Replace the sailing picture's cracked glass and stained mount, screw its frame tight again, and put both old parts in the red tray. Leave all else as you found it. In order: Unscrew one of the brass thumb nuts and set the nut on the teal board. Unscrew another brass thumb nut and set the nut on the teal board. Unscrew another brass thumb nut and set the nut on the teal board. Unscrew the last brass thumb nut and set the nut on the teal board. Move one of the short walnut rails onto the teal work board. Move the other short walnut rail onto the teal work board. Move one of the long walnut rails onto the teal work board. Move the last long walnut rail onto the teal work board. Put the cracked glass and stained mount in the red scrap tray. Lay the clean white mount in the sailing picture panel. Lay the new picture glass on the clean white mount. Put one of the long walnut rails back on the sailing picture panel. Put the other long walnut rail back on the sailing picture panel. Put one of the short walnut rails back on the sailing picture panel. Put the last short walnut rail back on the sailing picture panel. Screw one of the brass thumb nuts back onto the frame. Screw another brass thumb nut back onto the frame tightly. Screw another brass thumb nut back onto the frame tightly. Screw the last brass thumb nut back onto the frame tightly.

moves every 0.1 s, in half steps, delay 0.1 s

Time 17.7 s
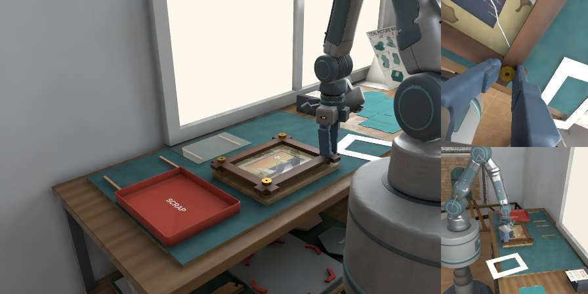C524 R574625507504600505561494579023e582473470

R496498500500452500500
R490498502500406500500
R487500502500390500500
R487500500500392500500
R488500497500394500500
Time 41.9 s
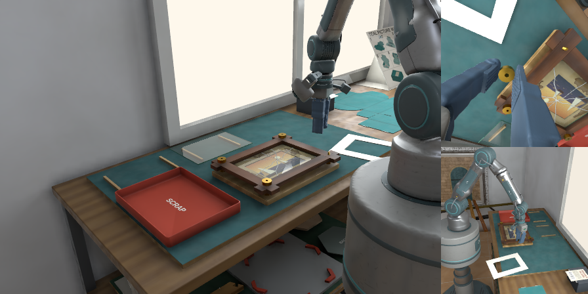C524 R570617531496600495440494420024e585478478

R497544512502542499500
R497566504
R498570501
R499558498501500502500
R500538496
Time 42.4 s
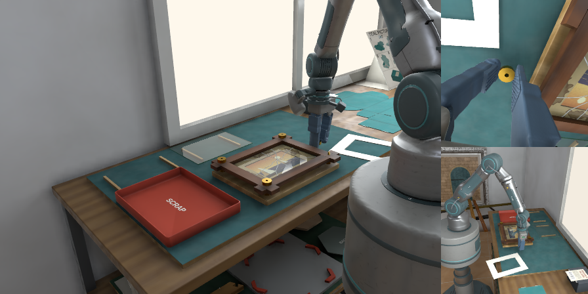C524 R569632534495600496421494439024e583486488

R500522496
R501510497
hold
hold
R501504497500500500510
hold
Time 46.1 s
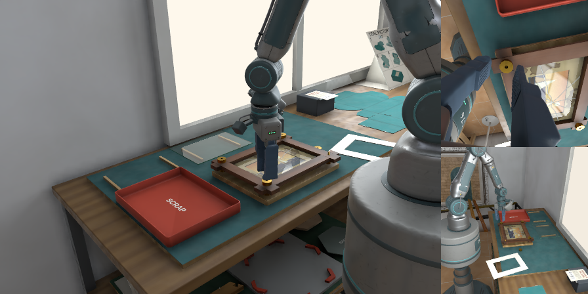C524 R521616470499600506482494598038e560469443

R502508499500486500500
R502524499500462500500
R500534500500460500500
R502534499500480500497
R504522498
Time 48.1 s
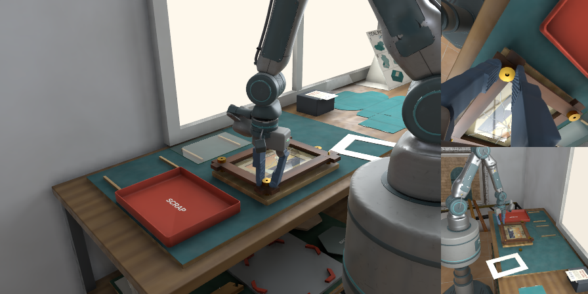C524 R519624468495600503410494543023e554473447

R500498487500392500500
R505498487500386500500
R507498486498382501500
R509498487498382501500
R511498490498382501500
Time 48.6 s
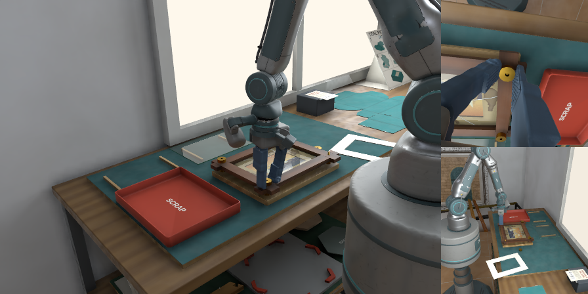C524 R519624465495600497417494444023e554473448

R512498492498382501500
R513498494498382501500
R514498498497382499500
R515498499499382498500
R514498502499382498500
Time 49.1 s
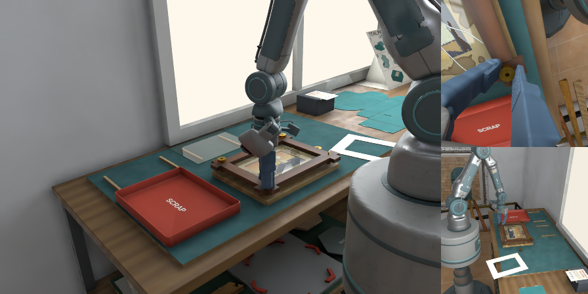C524 R522624463500600494512494401023e554473448

R513498505499382498500
R512498506499382498500
R509498509499382498500
R507498510499382498500
R504498509499382498500
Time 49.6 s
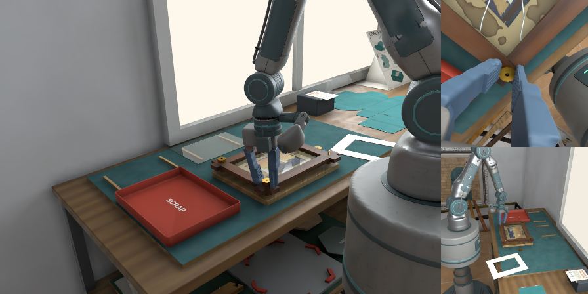C524 R525624466506600499597494477023e554474448

R501498511499382498500
R498498510500382500500
R495498509500382500500
R496498506500406500510
R499498503500452500509
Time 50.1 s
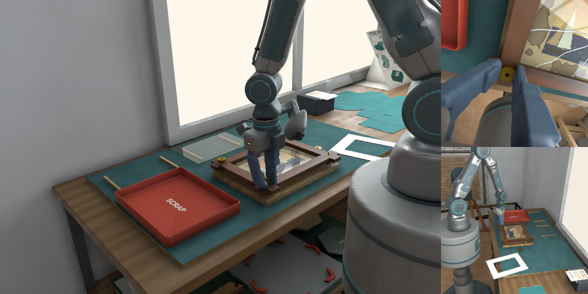C524 R524624469505600504572494569023e553473447

R503498501500486500500
hold
hold
R503496501
R506496499500522500500
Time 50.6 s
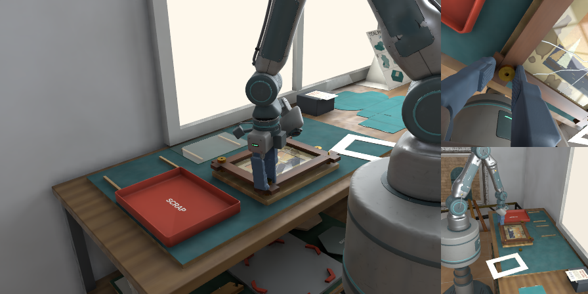C524 R524624469504600505556494583032e554473447

R511496495500568500500
R511498490500604500500
R509498487502616499500
R506498484502618499500
R503498483501618502500
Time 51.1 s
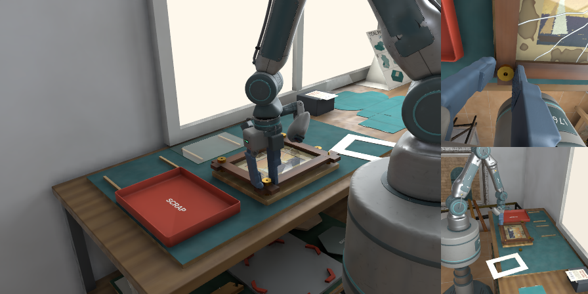C524 R525624468506600502595493531032e554473447

R501498484501618502500
R498498486500618500500
R493498486500618500500
R490498489500618500500
R489498492500616500500
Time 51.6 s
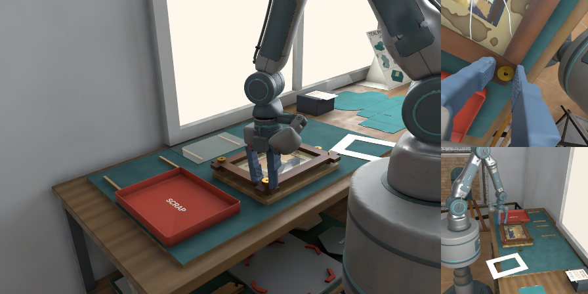C524 R524624464504600496569494428032e554473447

R488498494501616502500
R488498497501618502500
R487496502501618502500
R489496505501616502500
R490498507501616502500
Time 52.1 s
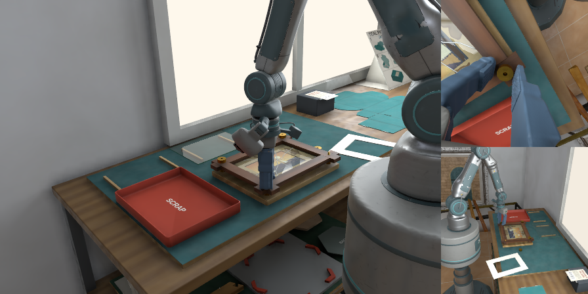C524 R521624463498600494467494406032e554473447

R491498509500618500500
R494498512500618500500
R498498514501616502500
R502498514503610501500
R503498512502608499500
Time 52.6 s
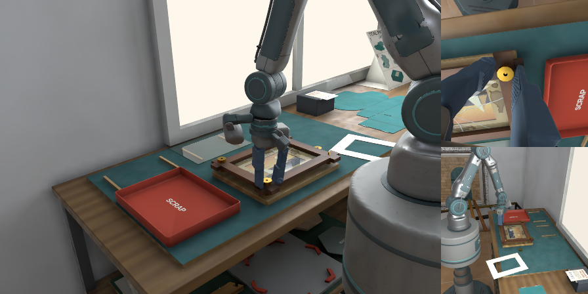C524 R518624466494600500400494497032e554473447

R505498511500608500500
R510498511500608500500
R513496509502608499500
R515496508502612499500
R516498506502614499500
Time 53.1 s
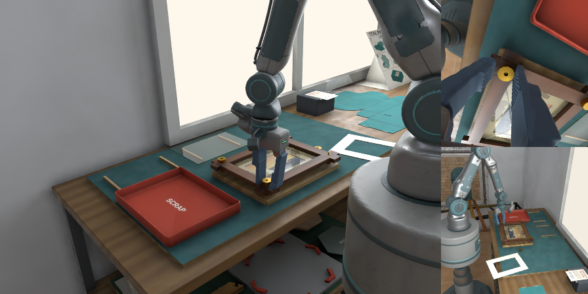C524 R520624469496600505436494577032e554473447

R515498504500612500496
R511498499500574500500
R505498497500528500485
R502498495
R501498497
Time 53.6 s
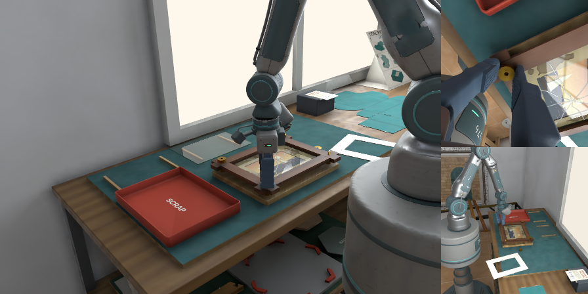C524 R522624470501600506507494600025e554473447

hold
hold
R502498499500500500490
hold
hold
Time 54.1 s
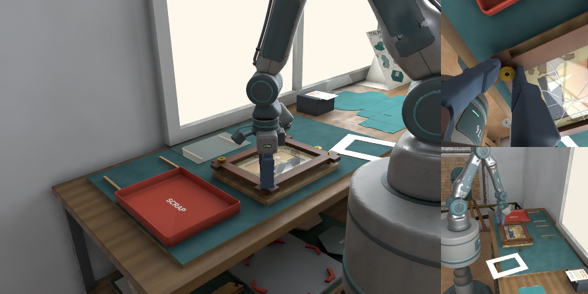C524 R522624470501600506507494600024e554473447

R496498497501452502500
R491498495500402500500
R491498495500388500500
R492498493498392501500
R494498492498392501500
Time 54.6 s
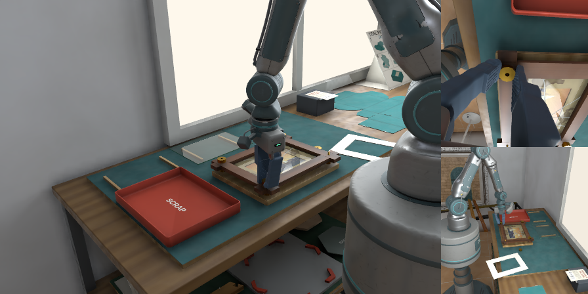C524 R520624469498600506452494588023e554473447

R495498489498392501504
R497498488498392501500
R498498487500394500500
R500498487500392500500
R505498487498386501500
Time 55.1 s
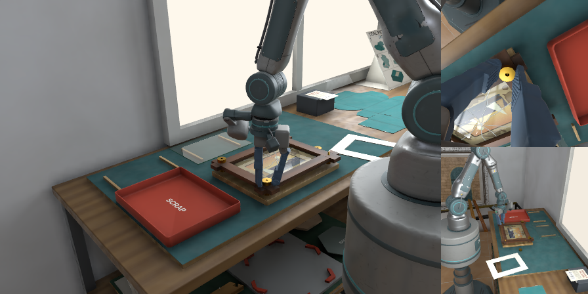C524 R519624467494600501400494507023e554473447

R507498486498382501500
R509498487498382501500
R510498489498382501500
R514498491498382501500
R514498493498382501500
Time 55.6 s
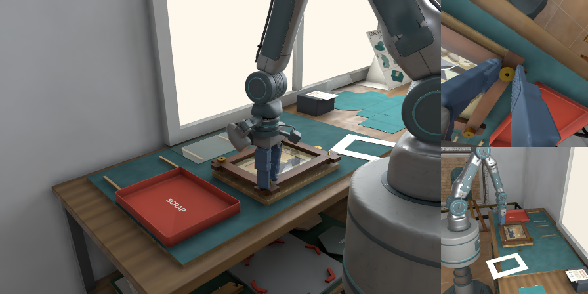C524 R520624464497600495447494415023e554473448

R514498496498382501500
R515498499497382499500
R514498502499380498500
R513498505499380498500
R512498506500382500500
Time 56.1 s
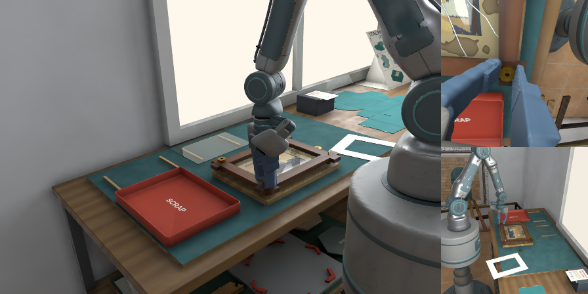C524 R524624464503600495562494422023e554473448

R509498509500382500500
R507498510499382498500
R505498511499382498500
R501498511499382498500
R498498510500382500500
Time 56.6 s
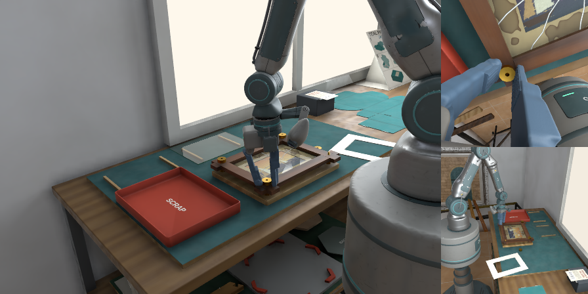C524 R525624467506600501598494520023e554473447

R495498509500382500500
R496498506500404500510
R499498503500450500509
hold
hold
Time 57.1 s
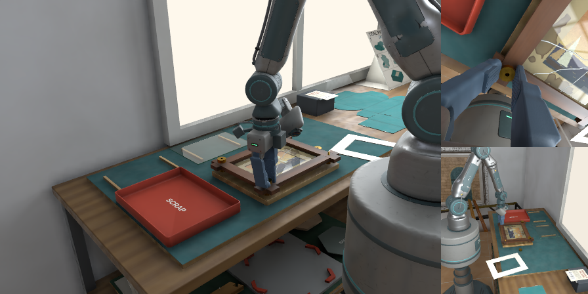C524 R524624469504600505556494582023e554473447

hold
hold
hold
hold
R503496501
hold
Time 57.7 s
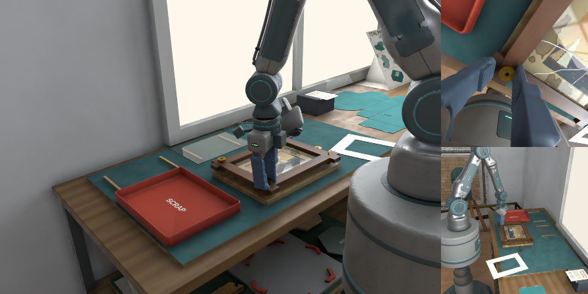C524 R524624469504600505556494583032e554473447

R506496499500522500500
R511498495500568500500
R511498490500604500500
R510498484502616499500
R506498484502618499500
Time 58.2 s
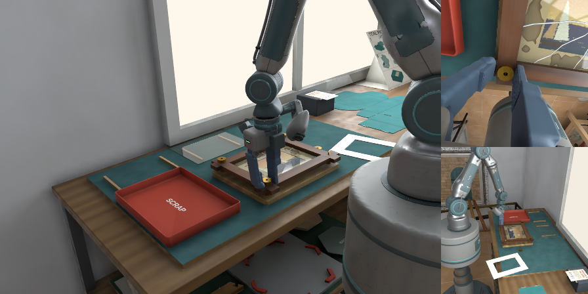C524 R525624468506600502591494540032e554473447

R503498483500618500500
R499498485501618502500
R498498486500616500500
R494498487500616500500
R490498489500618500500
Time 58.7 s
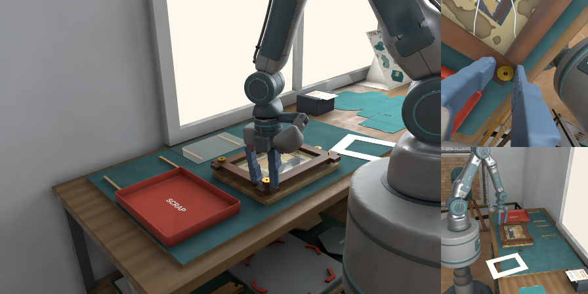C524 R525624464505600496577493437032e554473447

R489498492501618502500
R488496494501616502500
R488496497501616502500
R487498502500618500500
R489498505500618500500
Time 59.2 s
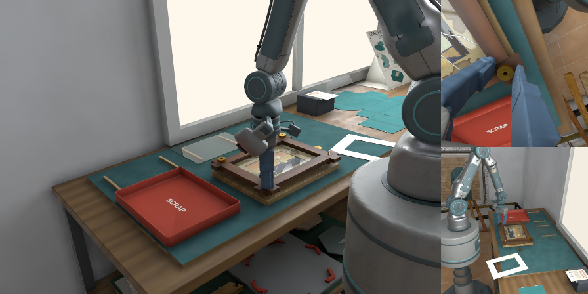C524 R521624463499600494478494403032e554473447

R488498508501616502500
R491498509501616502500
R494498512500618500500
R500498513502616499500
R502498513502612499500
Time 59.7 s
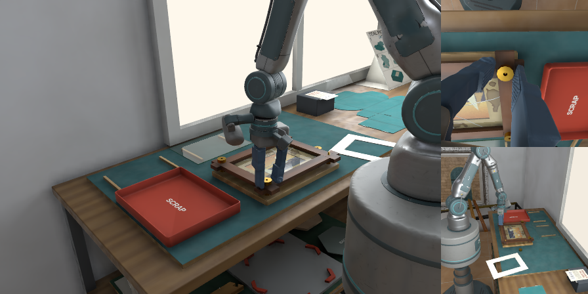C524 R518624466494600499401494487032e554473447

R503496512503608501500
R506496513503606501500
R510498511500608500500
R511498510500610500500
R513498509502612499500
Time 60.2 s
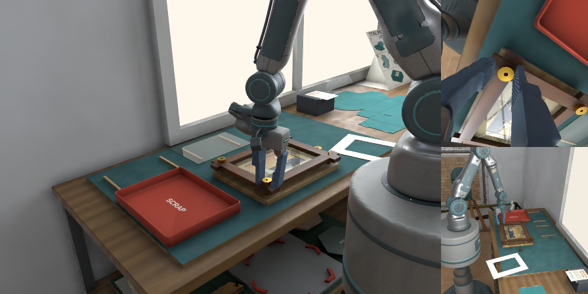C524 R519624469496600505437494577032e554473447

R516498506502614499500
R516498501500612500496
R513498498500574500500
R505498497500528500485
R503498496
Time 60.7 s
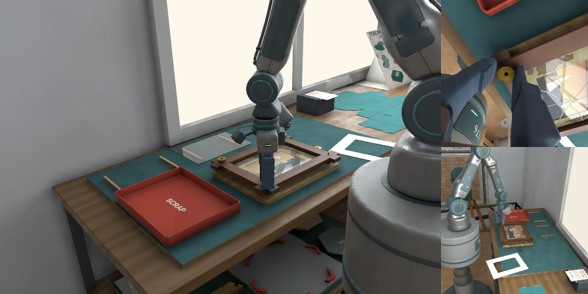C524 R522624470501600506507494600025e554473447

hold
hold
hold
R501498497500500500490
hold
hold
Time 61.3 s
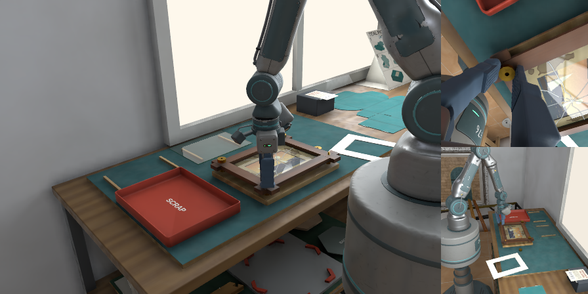C524 R522624470501600506507494600024e554473447

R496498497500452500500
R491498495500402500500
R490498494500386500500
R491498491498390501500
R493498490498392501500
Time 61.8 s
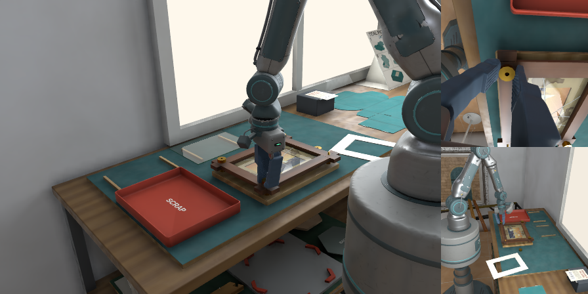C524 R520624469498600506453494588024e554473447

R494498487498392501500
R498498486498392501500
R500498487498394501500
R502498486500392500500
R504498485500386500500
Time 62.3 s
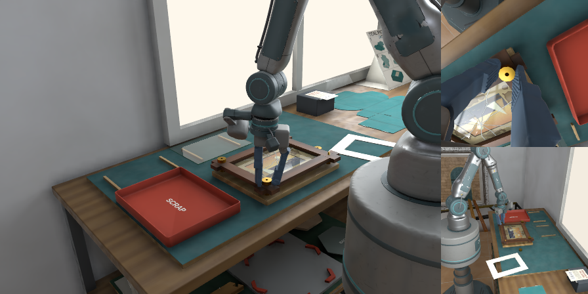C524 R519624466494600500400494497024e555473447

R507498486498382501500
R510498489498382501500
R509498491500382500500
R510498493500382500500
R511498495498382501500
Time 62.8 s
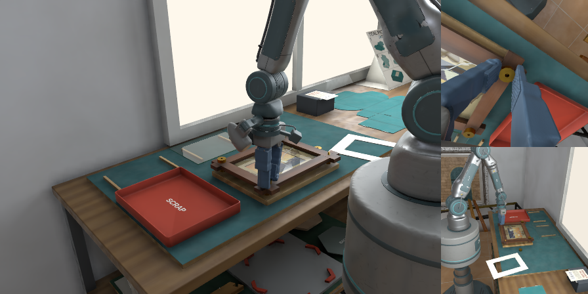C524 R520624464497600495448494415023e555473448

R512498497498382501500
R513498498500380500500
R512498501500380500500
R511498504499382498500
R510498506499382498500
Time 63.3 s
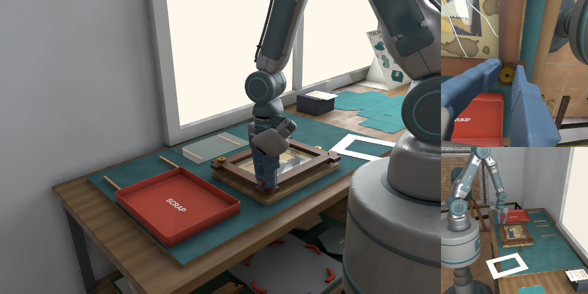C524 R524624464503600495553494415023e554473448

R508498507499380498504
R506498508500380500500
R503498507499382498500
R502498508499382498500
R499498507500380500500
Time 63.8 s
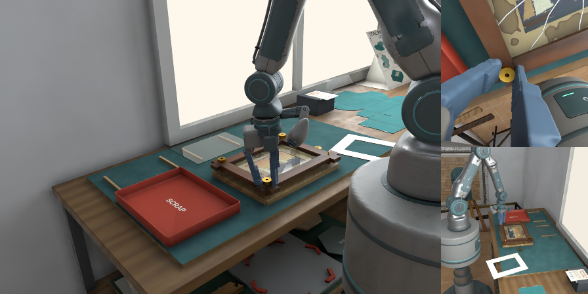C524 R525624467506600500599494509023e554473447

R496498506500380500500
R498498505500404500510
R501498502500450500509
R500496500500486500500
hold
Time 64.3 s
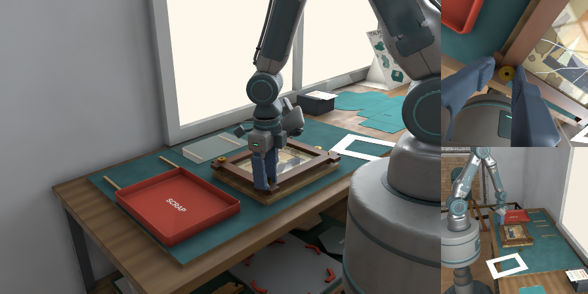C524 R524624469504600505556494583033e554473447

hold
R501496502
R504496500500522500500
R509496496500566500500
R511498490501598502500
